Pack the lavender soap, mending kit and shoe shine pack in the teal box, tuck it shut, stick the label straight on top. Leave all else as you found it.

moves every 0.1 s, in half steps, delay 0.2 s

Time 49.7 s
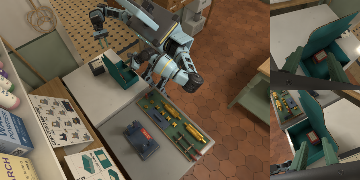C558 R417713479525557422405500469030e400706595 L459711423425565513511493599052e563694376

L519508487496534510500
L520510489494534510500
L518510489494532508500
L510508494496520506500
hold
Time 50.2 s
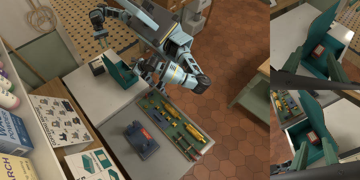C558 R417713479525557422405500469030e400706595 L465712420428559537544498590052e575701377

L500500500500502500500
hold
hold
B499500500
B491500500
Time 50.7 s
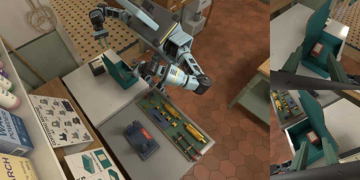C558 R417713479525557422405500469030e400706595 L466713419430557543552500585052e576703377

B476501499
B461502499
B451502499
B449502499
B455502498
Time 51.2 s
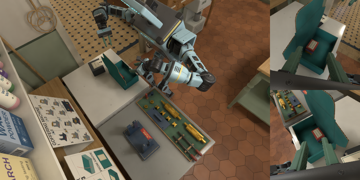C558 R427713486526557422405501469030e408706601 L475713426430557543552500585052e583703383

B468502499
R494502494500500500500 B484501499
R494504494
hold
hold
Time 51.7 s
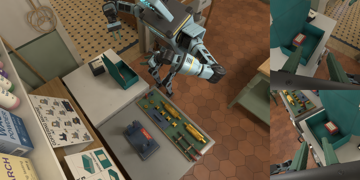C558 R442712498524557421405500470030e425706614 L491712438430557543553500585052e600703395

hold
hold
hold
hold
R471498469498490498500 L475512471500506502500
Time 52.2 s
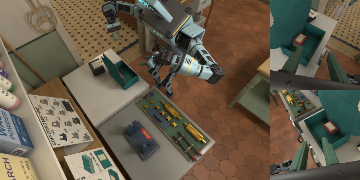C558 R441713497525557422405500470030e425706613 L489713437430557543553500585052e599703395

R445496438496480498500 L454524444502512502500
R433500425496476496500 L441532433504514502500
R433500425496476498500 L441532433502514502500
R435498429494476498500 L445530436502514504500
R437494431494476498500e481506397 L447528438502514504500
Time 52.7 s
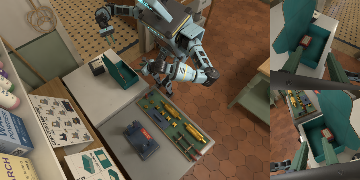C558 R429712485537554425410501456030e419709601 L479718425434556550560499580052e592706393

R437496433496478498500e489500396 L447528438502514502500
R439496435496480498500e495492392 L449528438502514502500
R460498458496486498500 L447528438502512504500
R485500485 L447530438500512504500e416506508
L451524442500512502500
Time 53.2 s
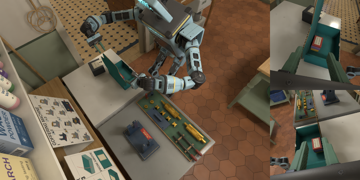C558 R412712467554550433422501438030e414710571 L465726408440552561571499570052e573712392

L456522448500510502500
L462522456502508502500
L477512475
L494502492
L502498498498500500500
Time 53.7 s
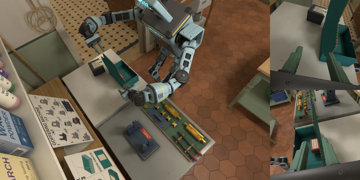C558 R412712466555550433422500437030e415710568 L453732395446549568578499563052e550713396

L502500498
hold
hold
R504504496500500500492 L498500502
R519518473 L492504510
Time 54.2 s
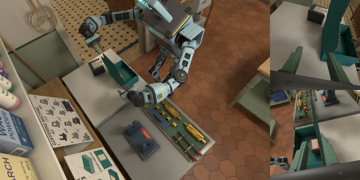C558 R412712466555550433422500437030e415710568 L453732394446550568578500562052e548713397

R536534448500502500500 L487510519
R543542438 L485514521
R540538442500502500478 L485514523
R524524463 L483512525
R511510485500502500500 L485512525
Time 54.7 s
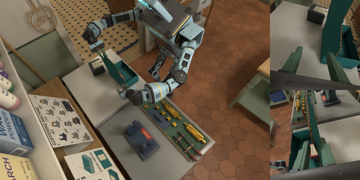C558 R419719455554550432422500438015e415713563 L450735398446550568578500562052e547714397

L491510522
L501508522
L513504519
L521502521
L521500531
